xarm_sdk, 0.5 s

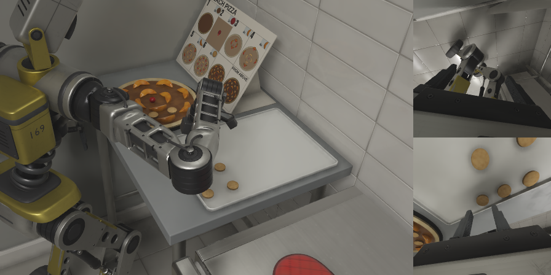R 201 -356 915, -16 17 -97, -72 -70 -1, 43. L 212 164 682, -6 -23 -97, 59 -79 16, 110. Base. Camera -603 -869 1722, 68 39 -62, 52 -85 4
right.set_servo_cartesian([200.9, -356.2, 915.2, -179.7, 13.7, -45.6])
right.set_gripper_position(332)
left.set_servo_cartesian([211.5, 163.7, 681.8, 170.8, 10.5, 34.9])
left.set_gripper_position(850)
base.move(0.0, 0.0, 0.0)

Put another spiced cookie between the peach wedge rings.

right.set_servo_cartesian([198.0, -359.7, 905.0, -180.0, 13.9, -44.9])
left.set_servo_cartesian([211.6, 163.7, 681.7, 170.8, 10.5, 34.9])
base.move(-0.2, 0.0, 0.0)
